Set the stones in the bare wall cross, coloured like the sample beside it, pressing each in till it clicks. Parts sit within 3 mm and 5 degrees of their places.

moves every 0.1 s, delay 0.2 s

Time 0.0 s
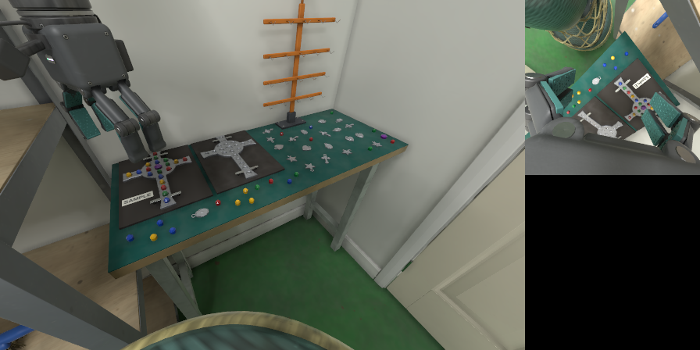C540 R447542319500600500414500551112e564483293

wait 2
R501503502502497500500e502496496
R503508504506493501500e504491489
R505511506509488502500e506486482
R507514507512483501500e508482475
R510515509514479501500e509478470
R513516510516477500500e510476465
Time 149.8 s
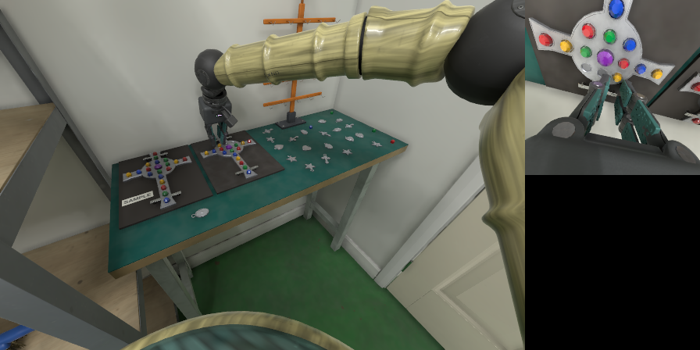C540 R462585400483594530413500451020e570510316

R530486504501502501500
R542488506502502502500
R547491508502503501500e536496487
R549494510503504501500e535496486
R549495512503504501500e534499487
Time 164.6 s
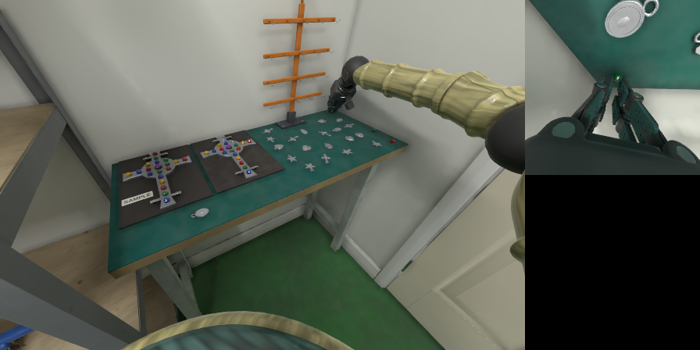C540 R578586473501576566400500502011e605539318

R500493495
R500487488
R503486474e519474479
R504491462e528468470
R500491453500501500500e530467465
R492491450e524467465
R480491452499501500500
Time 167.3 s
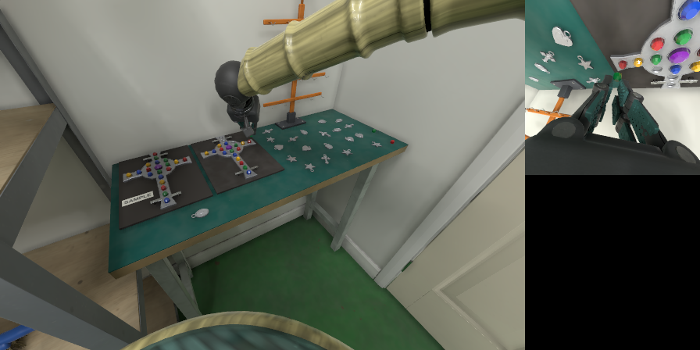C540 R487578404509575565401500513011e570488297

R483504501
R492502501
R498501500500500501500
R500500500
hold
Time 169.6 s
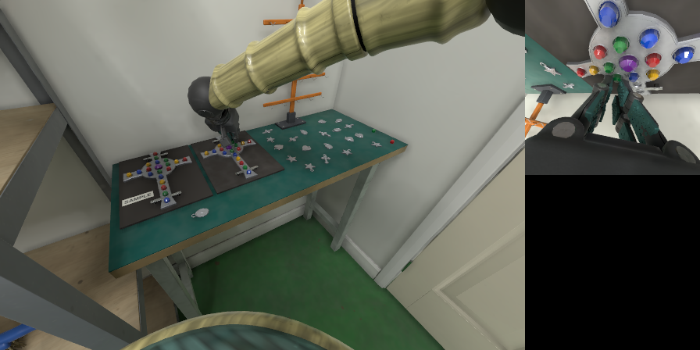C540 R475584405509575565401500515011e559492303

hold
R500498500500500500510
R500498500500500500508
hold
hold
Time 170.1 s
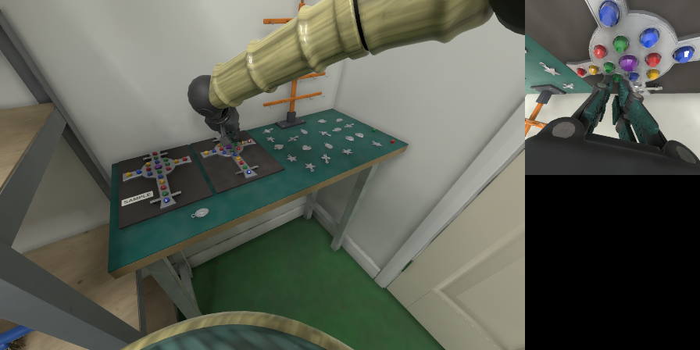C540 R475584404509575565401500515016e560492303

hold
hold
R501494500
R504488500
R518485502
R533488505501499499500
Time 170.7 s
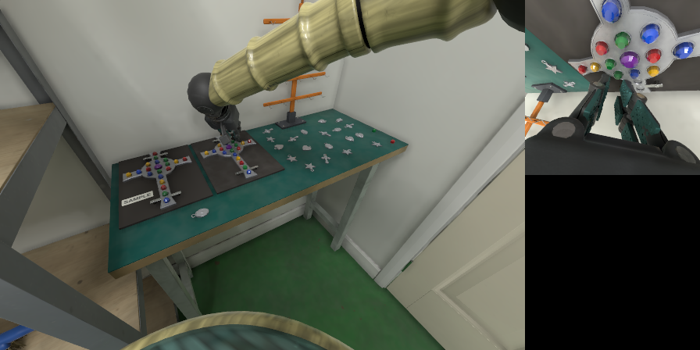C540 R475582404509576565401500514019e560492303

R545490507
R549492508501499500500
R552494508501499500500
R553496508501499500500
R552497508501499500500
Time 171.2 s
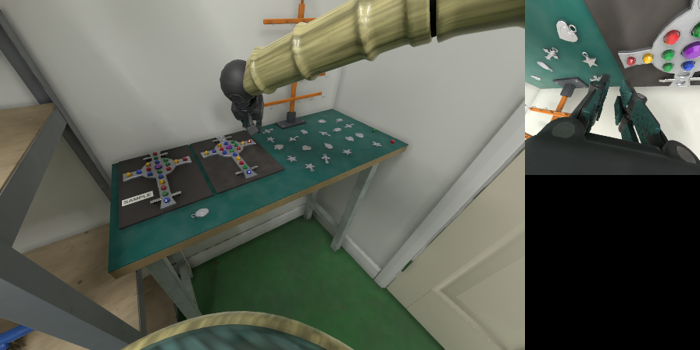C540 R496576408509574566401500513019e575490298

R552498509501499499500
R552499508501499500500
R553500508501499500500
R552500508502498500500
R551501508
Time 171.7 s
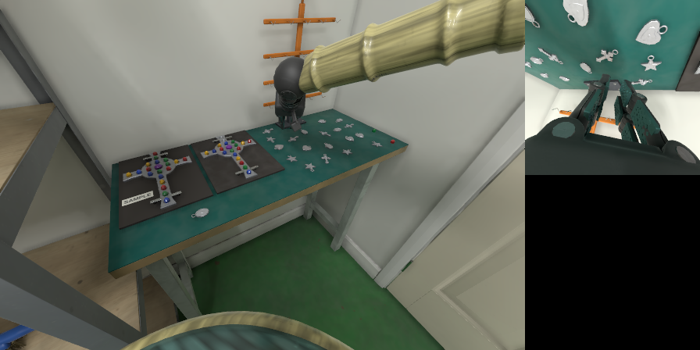C540 R525575412507573568401500511019e597492292

R552501508501499499500
R552501508502499499500
R552502508502498500500
R552502508
R553503508501499500500
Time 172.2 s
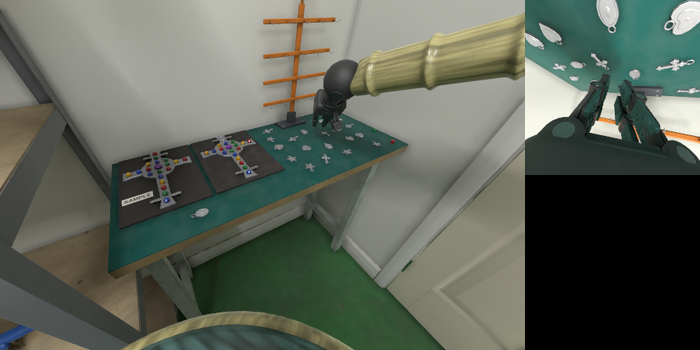C540 R553576417505571570400500507019e615497284

R551503508502499499500
R552504508502499499500
R552506508501498500500
R552506508501498500500
R550507508502499500500
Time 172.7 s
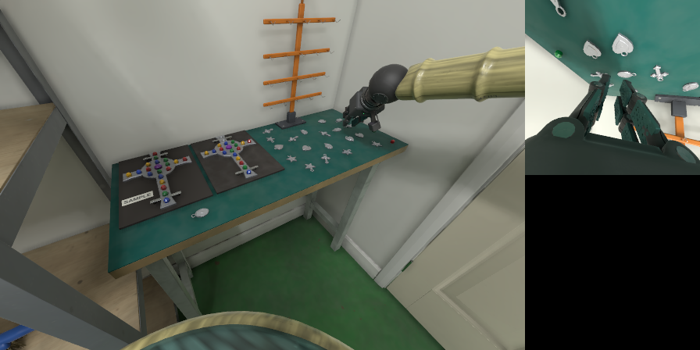C540 R581578421504569572400500505019e631505277

R542507506
R535507505501499500500
R525505504
R516505502501499500500
R507503501
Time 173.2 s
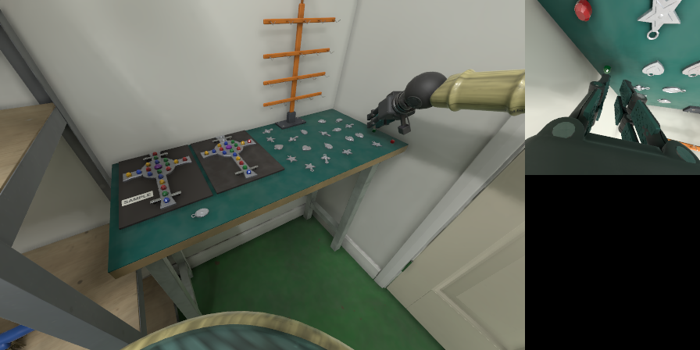C540 R605581425501568574400500502019e643514272

hold
hold
R499499500
hold
hold
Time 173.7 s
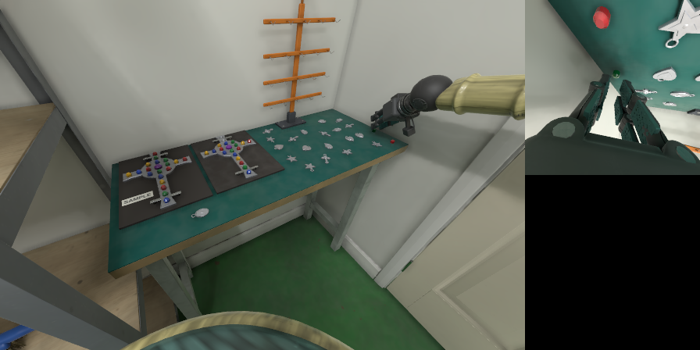C540 R608583426501567574400500501019e645517271

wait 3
R499502503
R499505507
R499507508
R500506507
R500504505
R500503503
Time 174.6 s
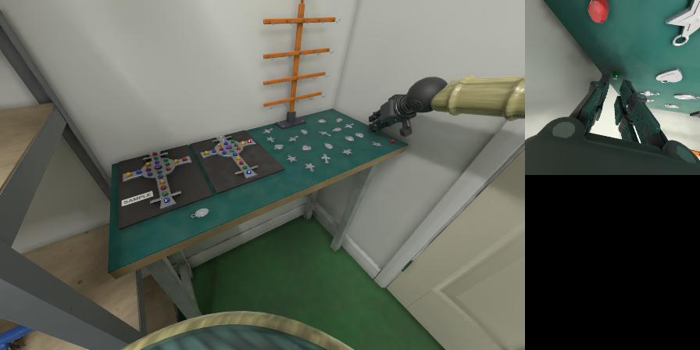C540 R607585428501567574400500501019e644518274

hold
hold
R499500500500500500480
hold
hold
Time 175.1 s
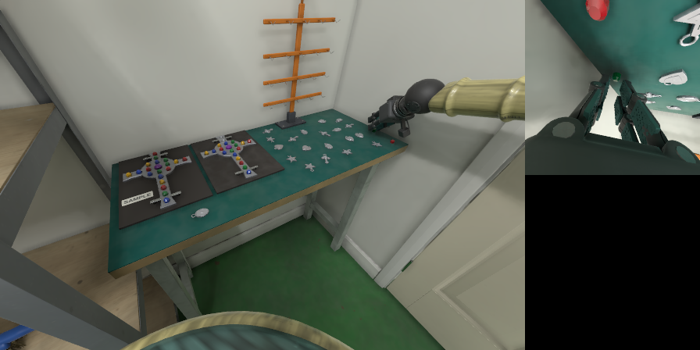C540 R607586429501567574400500501019e644519275

hold
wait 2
R499493494
R495487489
R480484489500499500500
R463487492500497500500
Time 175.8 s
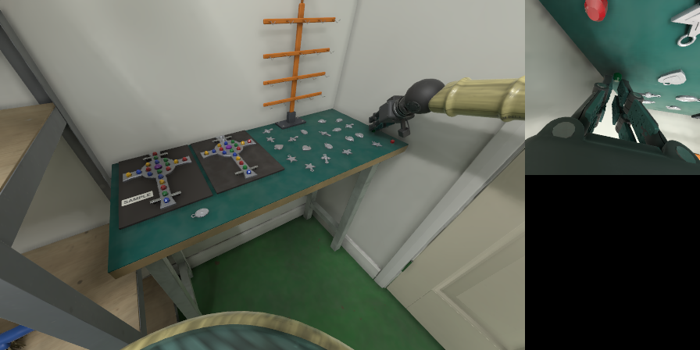C540 R607585428501567574400500501011e644518274

R451488493500496499500
R446490492500496500500
R445492492500495500500
R445495492500495500500
R445496492500494500500
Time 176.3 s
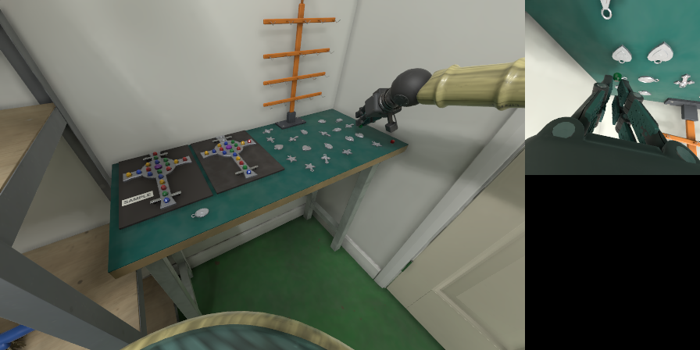C540 R587578423497567575400500496011e638510274

R443495492500494500500
R445496492499494500500
R445498491499494500500
R445498492500493500500
R445498492500493501500
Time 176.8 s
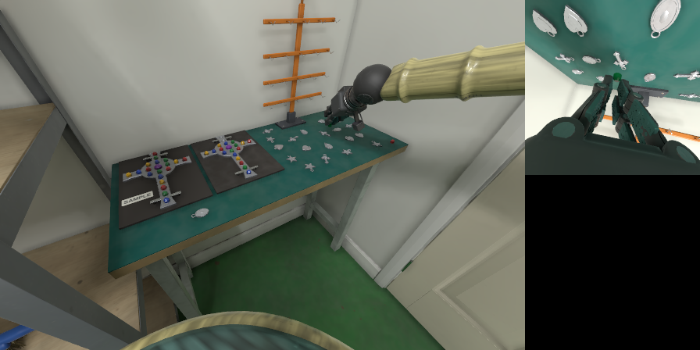C540 R557575419490567574401501486011e627503280

R445499492500493501500e480497515
R445500492500494500500e479497515
R445501492500494500500
R444500492500493500500
R445500492500493500500
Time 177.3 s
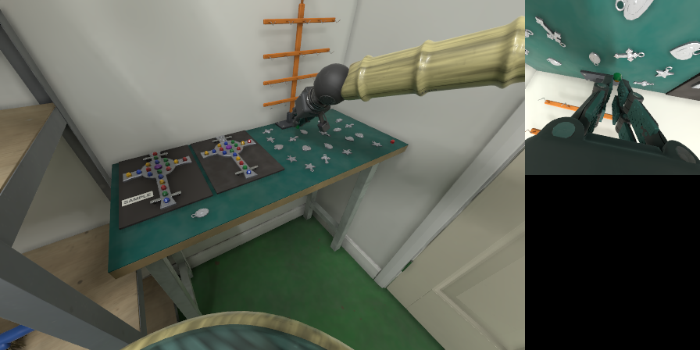C540 R527575414481567572403500475011e615500288

R445501492500494501500
R445503492500494501500
R445503492501494500500
R445504492501494500500
R447505493500494500500
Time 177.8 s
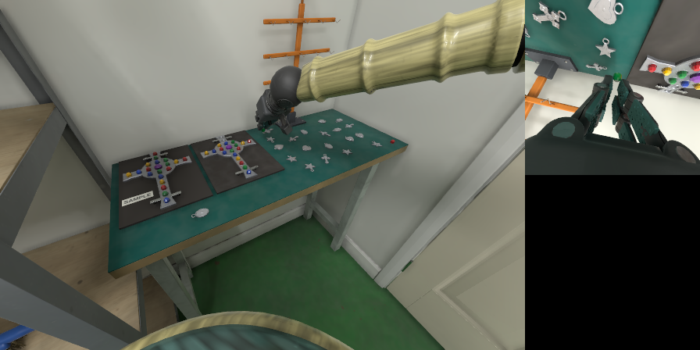C540 R497576410473567569407500463011e600498296

R454506494500495500500
R461506496500496500500
R471505497500496501500
R482505498500496501500
R492503499
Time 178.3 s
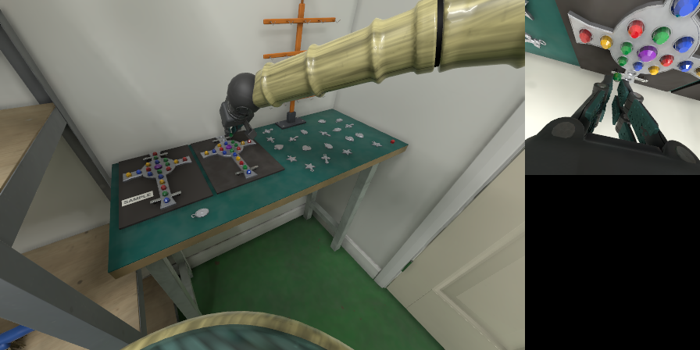C540 R470579406467567566411501455011e583499304

hold
hold
hold
hold
hold
hold
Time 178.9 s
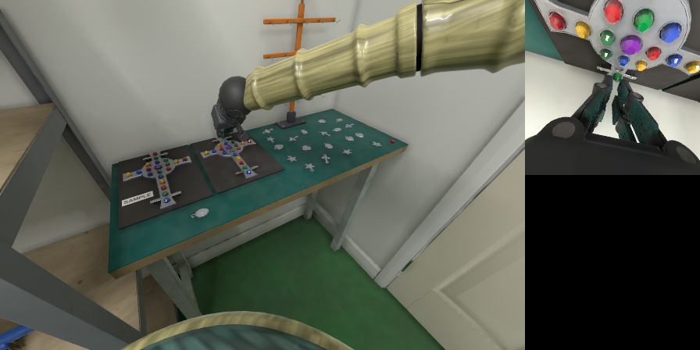C540 R465580406464567565413500452011e581500306

R499504501
R499508502
R499509502
R500508501
R499510500
R499513501
R499514502
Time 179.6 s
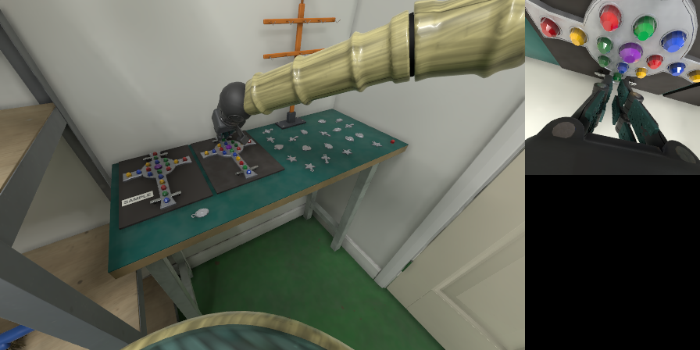C540 R465583406464567565413500452011e580502307

hold
hold
R500506501
R500500501
R500498500
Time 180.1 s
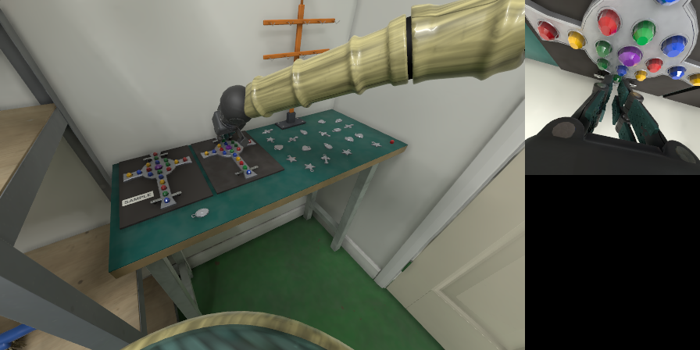C540 R465584407464566566413500452011e580502308

hold
R500498500
hold
R500498500500500500510
R500498500500500500508
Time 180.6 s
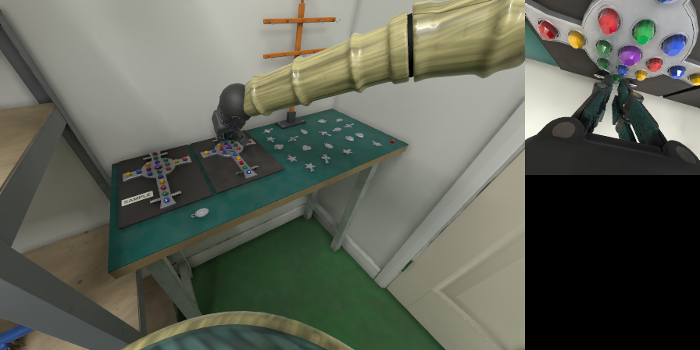C540 R465584406464567565413500452011e580502307

hold
hold
hold
hold
R501494500
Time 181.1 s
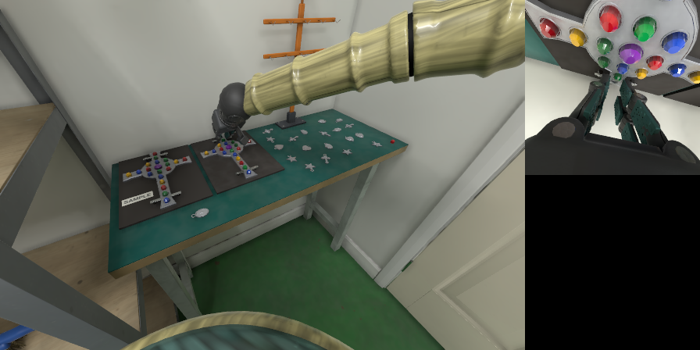C540 R465584406464567565413500452019e580501307

R505488500
R519485499501502500500
R535488499501504500500e526494486
R547490499501505501500
R552493499501506501500
R553495499502506501500
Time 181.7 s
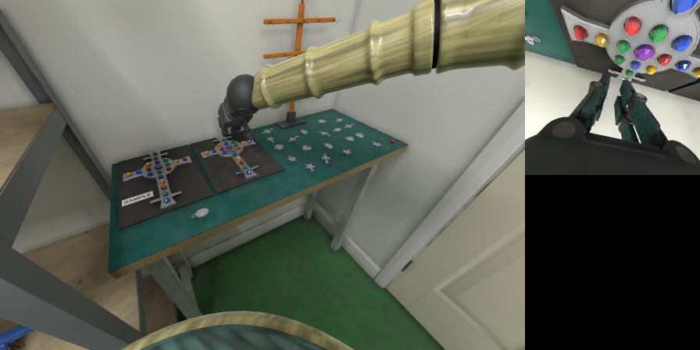C540 R473578406466566567411501454019e586499303

R553496499502507501500
R554498499502507501500
R554498499502508500500e532501480
R554499499502508500500e532503480
R554500499502509500500e530503480
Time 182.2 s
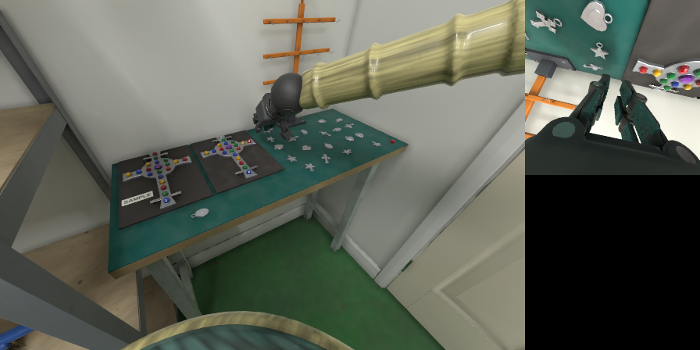C540 R502575406473563573406500465019e605497292

R554499499502509500500e529503480
R553500498502509500500e528504480
R554501499502509500500e528506480
R554502499502509500500
R554502499503509500500
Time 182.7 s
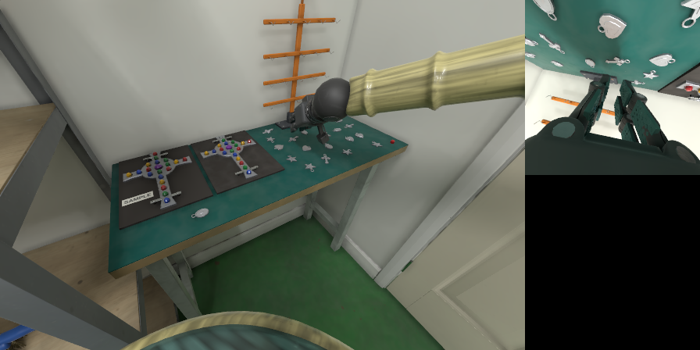C540 R532575405484560579402500480019e622499281

R554502498503509500500
R553502498502509500500e525511481
R553502499502509500500
R553504499503509500500
R553504499503509500500e521512482
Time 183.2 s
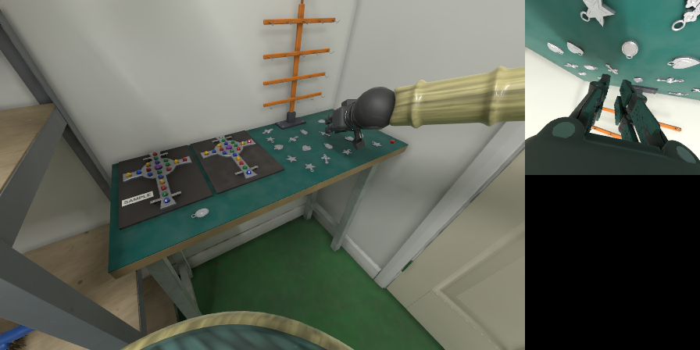C540 R561576404497556583400500497020e636504270

R553504499502508500500e520513482
R553505499502508499500e519512483
R553506498502508499500e518513484
R551507499502508499500e517513484
R545507499502507500500e514513488
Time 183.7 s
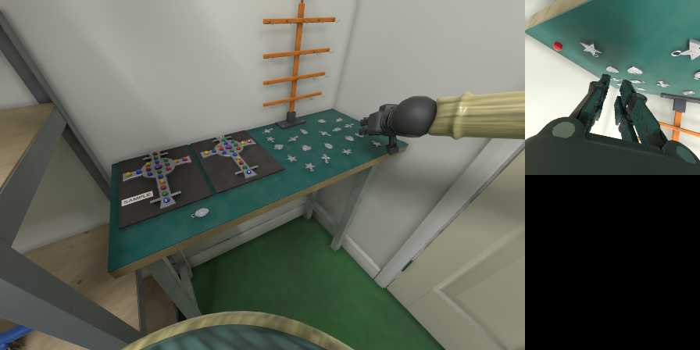C540 R590578404510552585401500512019e648510260

R536507499502506500500e511511491
R525505499502506499500e507508496
R516504499501506499500e504506500
R508502500e502504501
R502501500e501501500
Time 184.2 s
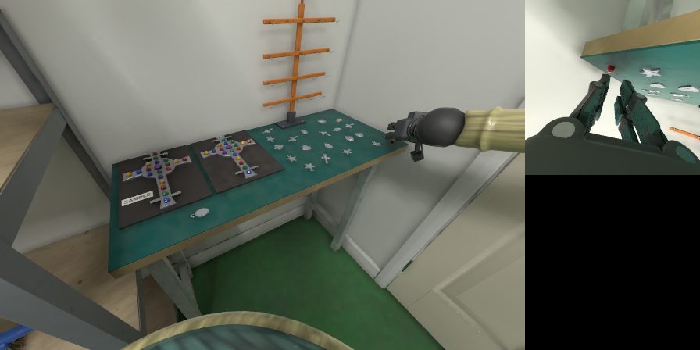C540 R612582403521549585403500524019e655516254

hold
hold
hold
hold
hold
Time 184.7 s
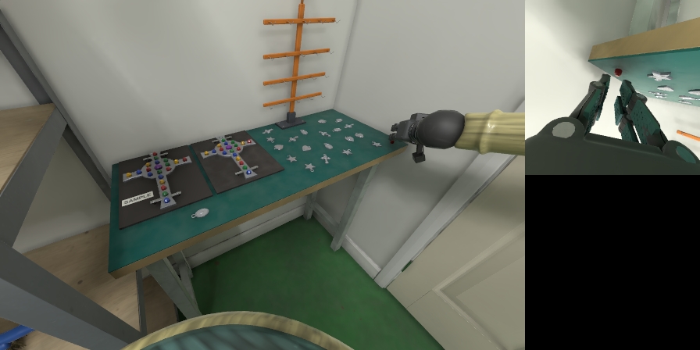C540 R615583403524549584404500527020e655517254

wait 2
R498501498
R497502497
R499504500
R501506504
R502507507
R502506508
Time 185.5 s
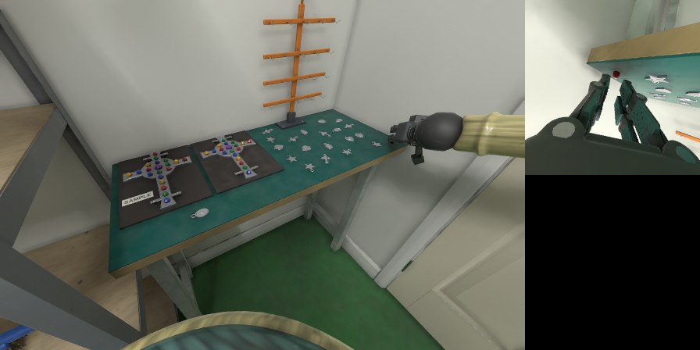C540 R614584403524549584404500527020e655518254

R501505507
R501504506
R501502504
hold
R500501500
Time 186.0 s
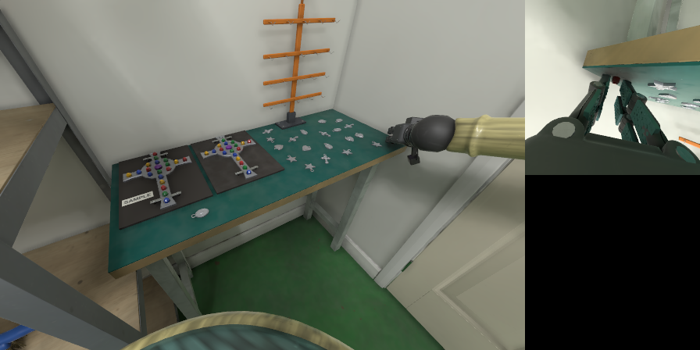C540 R615587407524549584404500527019e655520257

hold
hold
R499498500
R499496500
R500496500
R500498500
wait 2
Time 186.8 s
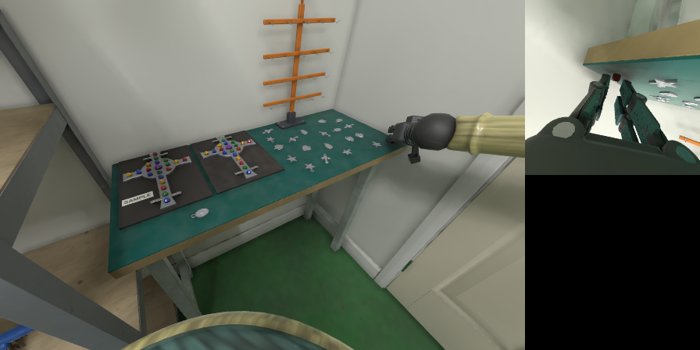C540 R615586407524549584404500527020e655519257

hold
R500500500501500500480
hold
R500500500500500500500
R499499500
hold
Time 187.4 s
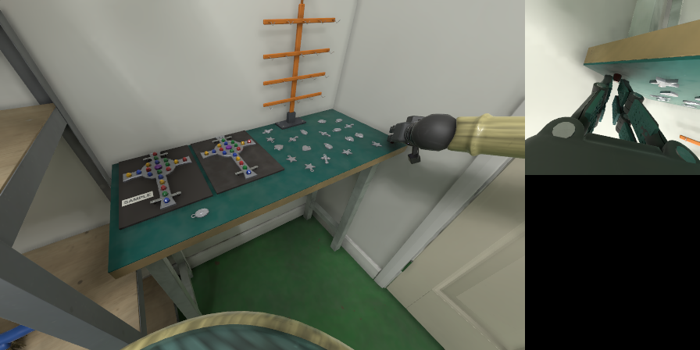C540 R615586407524548584404500527012e655519257

hold
hold
R498495493
R493489488
R478485491500498500500e496491497
R462486499500496500500e490490507
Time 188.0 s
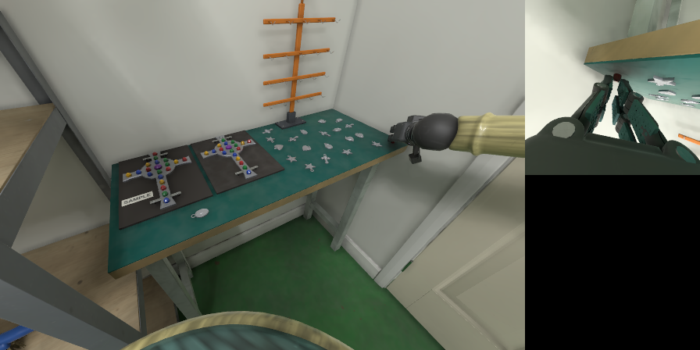C540 R614585405524548584404500527011e655518256

R452489503500494500500e486489514
R447490503500493500500e484488516
R446492502500492500500e484490517
R445494502500491500500e484492518
R445495503500491500500e483493519
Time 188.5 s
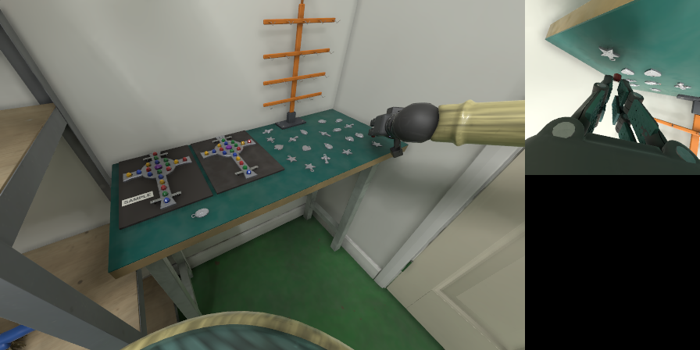C540 R592578404516548586402500518011e649512260

R446495503500491500500e483494519
R445497502500490500500e483494519
R446497502500490500500e482495519
R446498503500490500500e482496520
R446498503500490500500e481497520
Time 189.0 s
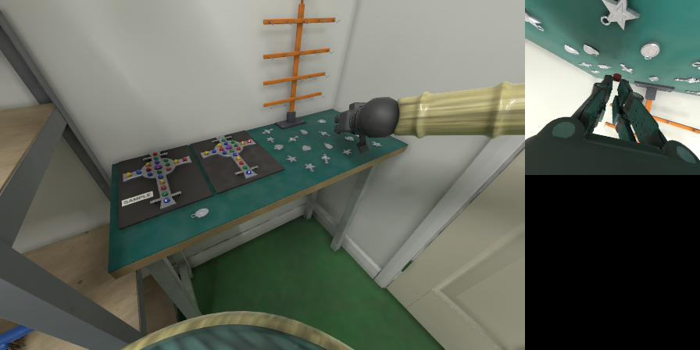C540 R562576405501548588400501501011e640508270

R446498502500489500500e481497520
R445498502500489501500e480498520
R445499503500489501500e479499521
R446500503500489500500e478501522
R447499503500489500500e477500521
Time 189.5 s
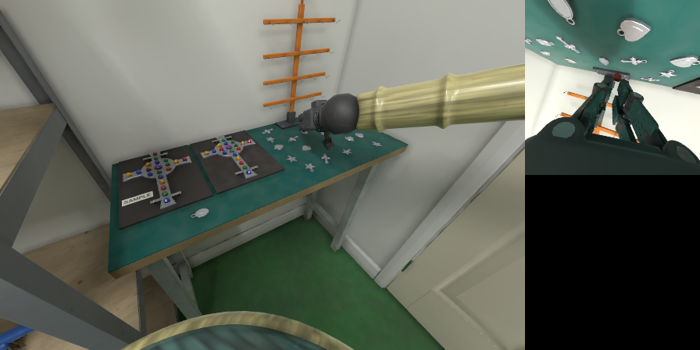C540 R532575407484549586402500482011e628506281

R446500502500490500500e475500522
R445501502501490500500e474502522
R445502502501490500500e473502522
R446503502500490500500e471503521
R447502503500490500500e470503521
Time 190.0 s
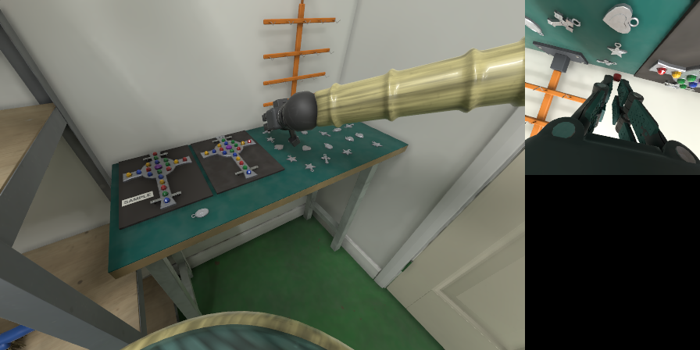C540 R503575408468549581407501463011e614506293

R446503503500491501500e469504521
R447505502500491501500e468505521
R454506501500492500500e473507518
R463505501500493500500e478507514
R474505501500493500500e484505510
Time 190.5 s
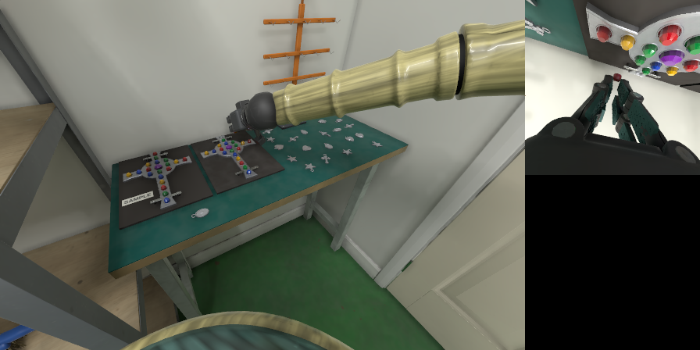C540 R474578409455549575415500448011e597507305

R483504501501494500500e491503506
R492502500
R498501500500499500500
hold
hold
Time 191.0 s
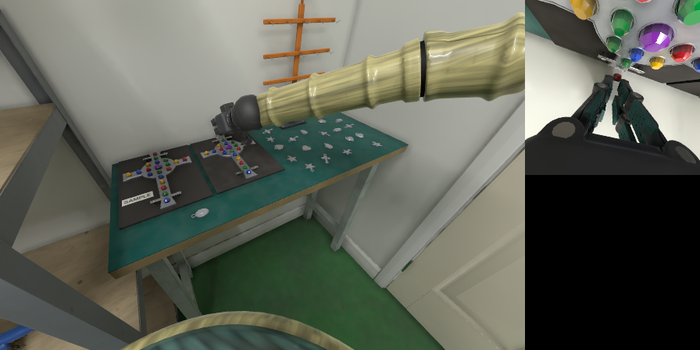C540 R463580409448548570420501440011e589509309

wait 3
R500505501
R499509502
R499510502
R500509501
R500511500
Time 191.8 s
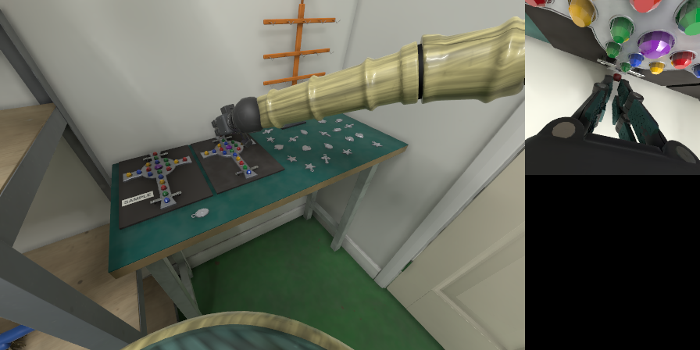C540 R463582410448549570420501440011e589510310

R499513502
R499514502
hold
hold
R499505501e498500500
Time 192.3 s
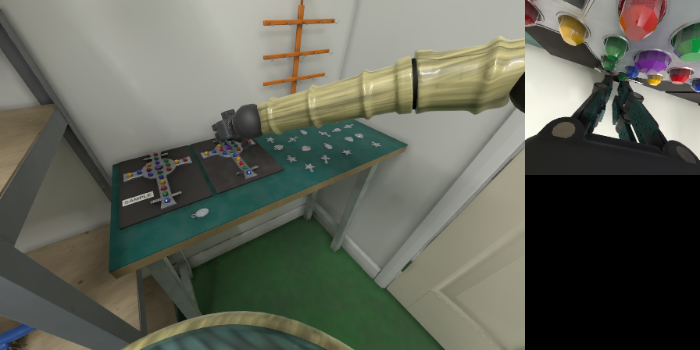C540 R463584410448547571420500440011e591515313

R500499500e497494497
R500498500e497493497
R500498500500500500500e498496498
Re500498499
hold
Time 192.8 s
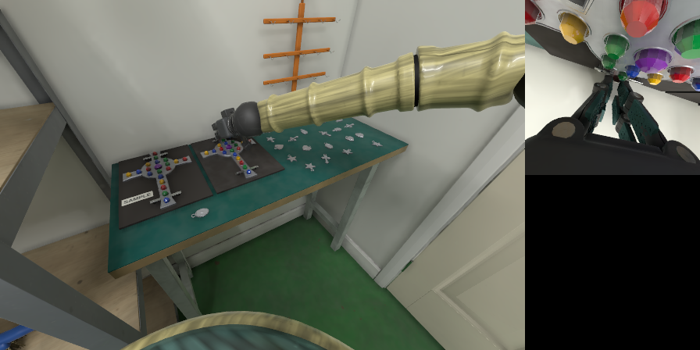C540 R463584410448549570420500440011e590513312

R500498500500500500510
R500498500500500500508
hold
hold
hold
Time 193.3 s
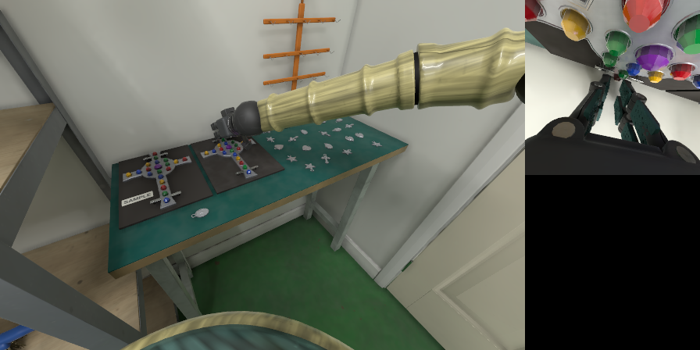C540 R463583410448549570420500440020e590512311

R500500499
hold
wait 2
R500493499
R502486497500500500540e499487492
R506477487497502497540e499475483
